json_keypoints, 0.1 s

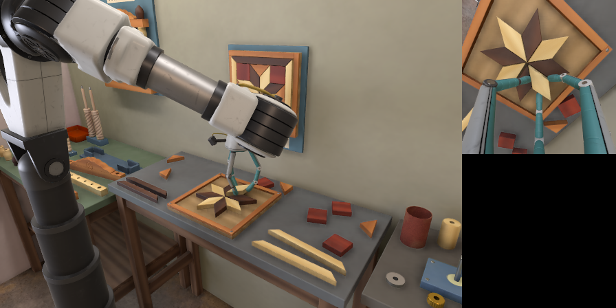R 474 -226 40, 0 0 -100, 99 11 0, 41, tips 0 -26 199, 25 14 200, -22 13 199. Base. Camera -253 -787 563, 71 58 -40, 62 -78 -4
{"arm": {"points": [474.1, -226.1, 160.4, 443.6, -229.3, 40.5, 503.9, -222.6, 40.3], "thumb": [0.0, -25.7, 198.9], "index": [25.3, 13.9, 199.8], "middle": [-21.8, 13.4, 199.2]}, "base": [0.0, 0.0, 0.000]}

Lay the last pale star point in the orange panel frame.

{"arm": {"points": [471.5, -224.8, 160.1, 448.4, -227.2, 40.1, 493.7, -222.2, 40.0], "thumb": [0.0, -22.0, 198.0], "index": [16.5, 8.8, 197.5], "middle": [-15.9, 12.8, 198.1]}, "base": [0.0, -0.1, 0.000]}
